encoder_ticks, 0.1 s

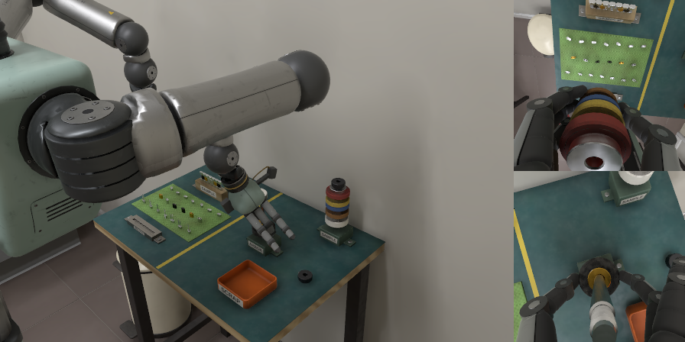R joints 94 13 -121 105 -69 -25 -73, 515 -93 816, 35 -15 -92, -26 -96 5, 53, tips 0 -36 145, 23 100 131, 0 34 147, -23 102 129. L joints 118 41 -126 124 -65 9 -101, 435 208 938, -1 0 -100, 0 -100 0, 51, tips 0 33 145, 23 -26 146, 0 -36 147, -23 -27 146. Torso joints 734. Base. Camera -189 -775 1530, 62 61 -50, 68 -73 -5
3113,2196,666,3247,1265,1763,1221,53,0,-36,145,23,100,131,0,34,147,-23,102,129,3393,2511,614,3463,1310,2146,894,51,0,33,145,23,-26,146,0,-36,147,-23,-27,146,734,0,0,2048

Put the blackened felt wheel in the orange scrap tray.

3113,2196,667,3246,1265,1763,1222,36,0,-19,141,23,98,132,0,8,139,-23,98,133,3394,2511,614,3464,1309,2147,895,37,0,3,134,23,-13,142,0,-15,142,-23,-12,142,734,0,0,2048
